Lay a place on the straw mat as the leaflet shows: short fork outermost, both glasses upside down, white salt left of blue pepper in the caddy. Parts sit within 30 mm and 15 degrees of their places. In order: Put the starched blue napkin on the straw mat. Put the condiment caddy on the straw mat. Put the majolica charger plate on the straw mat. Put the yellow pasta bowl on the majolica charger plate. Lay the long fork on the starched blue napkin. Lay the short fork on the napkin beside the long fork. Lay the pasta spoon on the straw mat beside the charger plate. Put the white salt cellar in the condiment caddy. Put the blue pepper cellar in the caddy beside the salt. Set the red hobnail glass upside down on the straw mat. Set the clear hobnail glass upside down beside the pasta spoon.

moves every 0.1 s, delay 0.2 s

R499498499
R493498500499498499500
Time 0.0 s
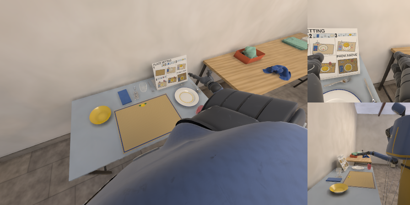C556 R606662442486525596599500515152t500408677i515590678m485590678e617670252 E464555

R482497501499494497500
R468494504498489494500
R454492506497484492500
R444491508496480490500
R439491508496478489500
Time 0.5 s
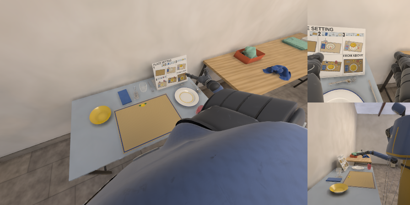C555 R594661443475529592596493528152t500408677i515590678m485590678e624667258 E464555

R438490508496477488500e539468550
R438490507497477488500e536466555
R438490507498476488500
R437490507499476488500
R438490508500476488500
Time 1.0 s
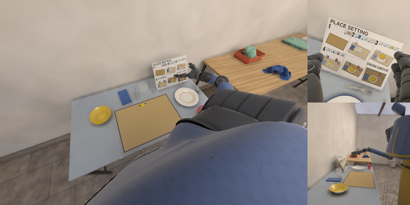C556 R562657447449541575574477563152t500408677i515590678m485590678e640652283 E464555

R438490506500476488500
R438489505500477488500
R436488503501477488500
R442490501502479489500
R450490499502482490500e495464558
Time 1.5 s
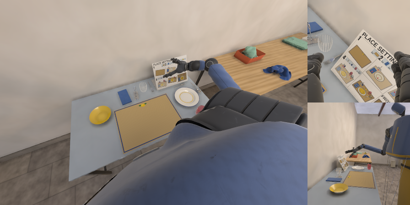C556 R529654449433553551537464586152t500408677i515590678m485590678e645634317 E464555

R455491499502484491500
R461491498502486492500
R467492498502489494500e492472537
R472494497502490495500e497466532
R474493497502491495500e498461532
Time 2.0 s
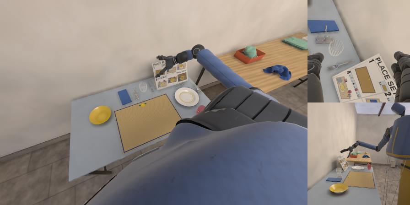C556 R507651449430563535508457590152t500408677i515590678m485590678e641618342 E464555

R474493497502491495500e493467531
R473493496502491495500e485481529
R472494495502491495500
R470494495502491494500
R471494495502491494500
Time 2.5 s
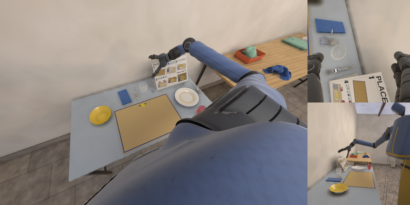C556 R493649447432568527489454588152t500408677i515590678m485590678e636606358 E464555

R470493494502491494500
R467493492503491493500
R465492491503490492500
R463492490503489492500
R461492489503489491500
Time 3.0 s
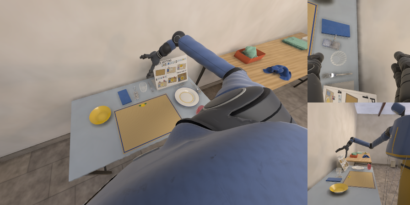C556 R477647444436575519469453582152t500408677i515590678m485590678e618610370 E464555

R458492486504489490500
R458491485504489490500
R463492485503491491500
R467492485502492491500e458490522
R468492484502493492500e465478523
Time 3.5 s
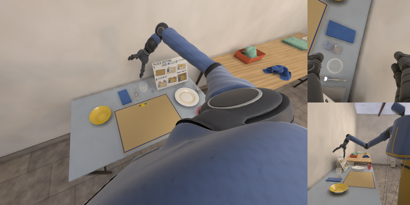C556 R457644438446583512446455571152t500408677i515590678m485590678e594610384 E464555

R468492484503493492500e470467524
R470493483503493492500e472461524
R470493481502493492500e470462522
R470493481501494492500e467460521
R468493479502492491500e462458520
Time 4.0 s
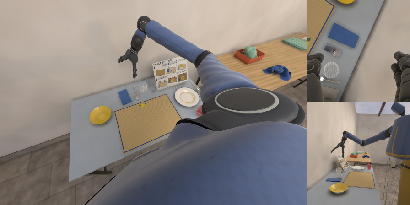C556 R442641430457590510432461562152t500408677i515590678m485590678e577594396 E464555

R467493479503491491500e460460517
R465494476503490491500e456459515
R462497472504486490500e449458513
R456500466506479489500e440458510
R462506466509473491500e451461506
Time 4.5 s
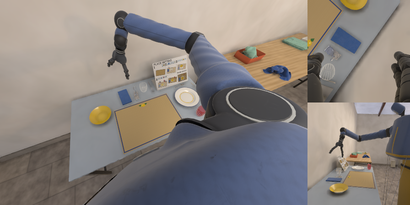C556 R424639419471595508416470546152t500408677i515590678m485590678e555572405 E464555

R477513472511470495500e477462503
R498522481514470499500e506466502
R514527489517471503500
R526530495519473504500e544506499
R532530499520476504500
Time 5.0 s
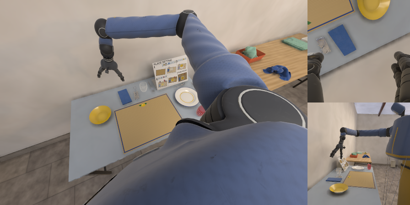C556 R418649407471594518405473487152t500408677i515590678m485590678e546554407 E464555

R528525500518482504500e548523494
R521520500513488503500e538527493
R511509500508493501500
hold
R500499498
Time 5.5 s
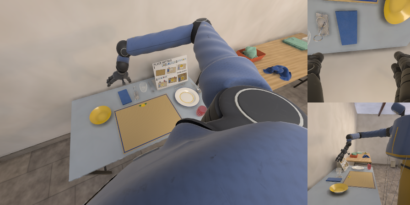C556 R427660408462587531412477458152t500408677i515590678m485590678e564563405 E464555

hold
hold
hold
hold
R500497497
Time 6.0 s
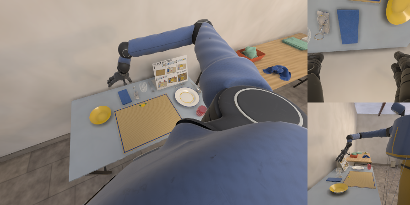C556 R428660408462587531413477457152t500408677i515590678m485590678e565563405 E464555

hold
hold
hold
R495499505498499495500t500505500i500495500m500495500
R490503512494499489500t500512500i500488500m500488500
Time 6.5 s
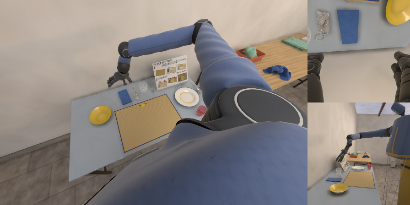C556 R428660408462587531413477457152t500408677i515590678m485590678e565563405 E464555

R483518519491499485500t500511500i500489500m500489500
R481537523489499483500t500510499i500490499m500489499
R482550522489498484500t500507500i500496500m500496500e439516499
R486556518491498487500t500506500i500496500m500496500e445521496
R491559512492499490500t500498500e452525494
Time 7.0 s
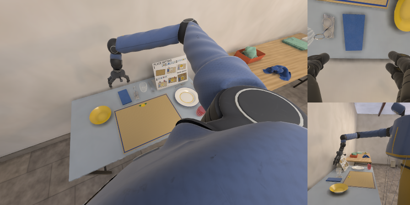C556 R421674418483597516410491457128t500424677i515575678m485574678e541564406 E464555

R494559508493499492500t500506502i500489501m500489501
R496558504494499493500t500502500i500497500m500498500
R497554502495499495500t500508501i500495501m500495501
R498543500497499497500t500517501i500488501m500488501
R500528500499499498500t500499500i500500499m500500499
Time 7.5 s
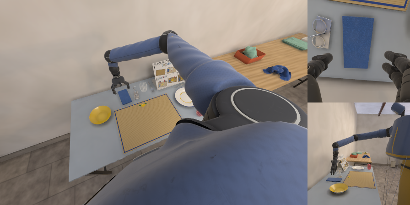C556 R419704422498600502410499456116t500429678i515568679m485569679e520578402 E464555

R500512499500500499500t500493498i500506499m500506499
hold
hold
hold
hold
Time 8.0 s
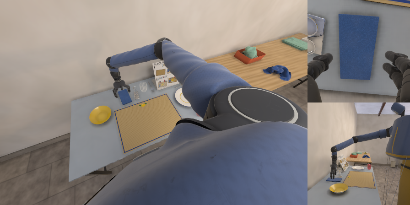C556 R419712422500600500411500455119t500428677i515570678m485570678e516583400 E464555

hold
R500499499
R501501499
R502504499
R501505499
R501504500
R501503499
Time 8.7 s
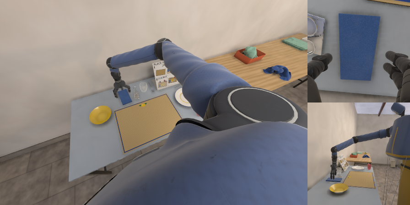C556 R419714422500600500411500455120t500428677i515570678m485570678e516584400 E464555

R501504499
R501504499
R501504499
R501505499e495502498
R501505499
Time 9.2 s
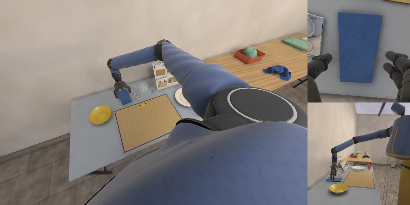C556 R420717423500600500411500455120t500428677i515570678m485570678e516586399 E464555

R500504499
R500504499
R500504499
R500504499
R500504498
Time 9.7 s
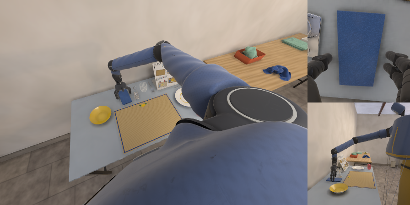C556 R420721423500600500411500455120t500428677i515570678m485570678e515587399 E464555

R500504499
R500504499
R500504499
R500504498
R500504498
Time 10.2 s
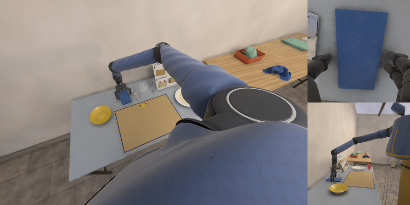C556 R420724423500600500411500455120t500428677i515570678m485570678e514589398 E464555

R499504498
R499504499
R500498499
Ri500501500
hold
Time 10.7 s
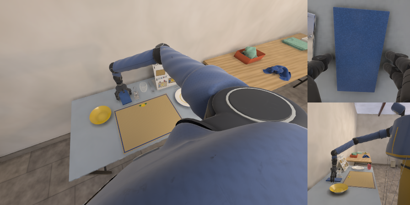C556 R419725423499600500411499455120t500428676i515571678m485571678e514590398 E464555

hold
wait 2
Rt500508500i500493500m500493500
Rt500513500i500489500m500489500
Ri500489500m500489500
Ri500488500m500489500
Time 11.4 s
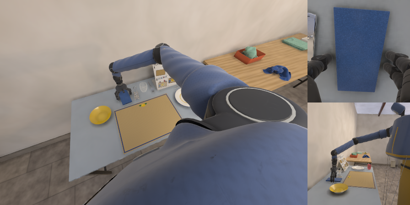C556 R420725423500600500411500455112t500432676i515567678m485567678e514590398 E464555

Rt500494500i500499500m500499500
Rt500498501i500499500m500499500
Rt500500501i500501500m500501500
R500499498t500506500i500495500m500495500
hold
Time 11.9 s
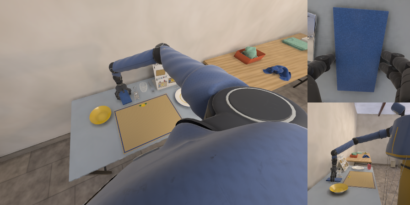C556 R420725423500600500411500455103t500435677i515560678m485560678e514589398 E464555

Rt500505500i500494500
Rm500495500
Rt500505500m500495500
Ri500495500m500495500
R500495499
R500488498
R501482495
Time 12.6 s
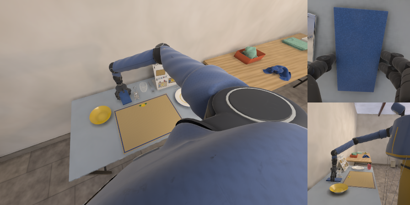C556 R420724423500600500411500455098t500437677i515558678m485558678e514589398 E464555

R502481492
R504481487500500499500t500505500i500495500m500495500
R504482482
R506482472
R509482459e515495504
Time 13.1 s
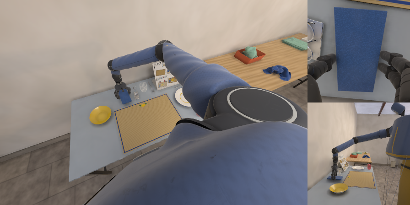C556 R421715417500600501411500455095t500438676i515556678m485556678e518585400 E464555

R512483449500501500500e517496504
R514486444t500506500i500496500m500496500e516498503
R514488442499501500500
R514491441499501499500
R514493440499501499500e501496501
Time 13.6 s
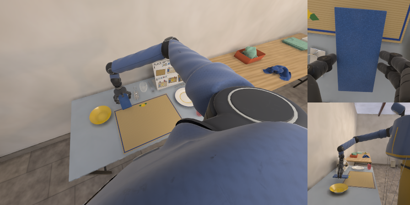C556 R427708393499600501410500456093t500439676i515555678m485555678e527583402 E464555

R514495440499501499500e496489502
R513496441e494496500
R514498441499501499500t500505500i500495500m500495500e495506498
R515500440e493506498
R514501441499501500500e484494499
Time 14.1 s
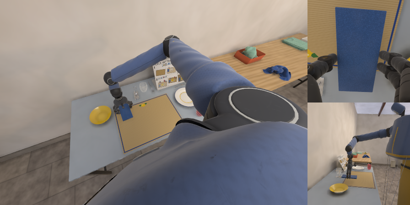C556 R435706363500600501409501458092t500440676i515554678m485554678e526582402 E464555

R513503440499501500500e479497497
R514506441499501499500e480509494
R514510444499501499500e483519492
R512512451e485521492
R509514461t500506501i500496500m500496500e487520492
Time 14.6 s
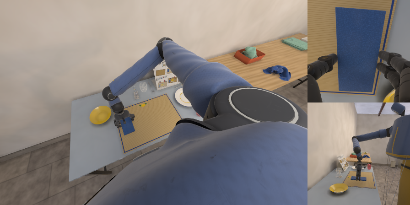C556 R442710333500600500408500460090t500441676i515553678m485553678e516585400 E464555

R507518473
R504519483
R502519492
R500516497500501500500
R499513499
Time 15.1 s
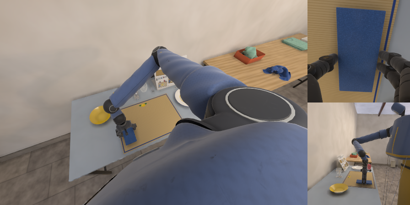C556 R446719321501600500408501460088t500442677i515553678m485553678e511595396 E464555

R500509499
R500504499
hold
hold
hold
